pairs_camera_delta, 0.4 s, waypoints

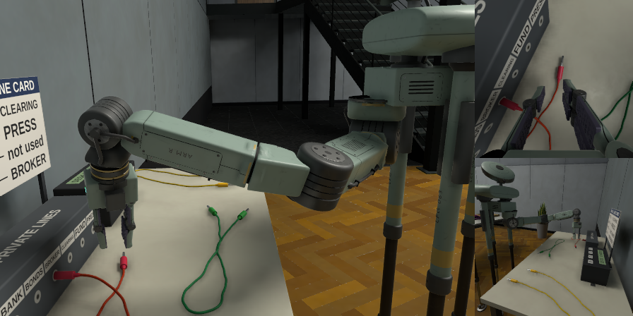R -238 152 738, -11 85 51, 90 -13 42, 32. Base. Camera 417, -2 -97 -25

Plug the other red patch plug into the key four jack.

position x=+5 y=+28 z=+23 rotation rx=+0.4 ry=+10.4 rz=+2.7 | base forward=+0 left=+0 turn_left=+0.0
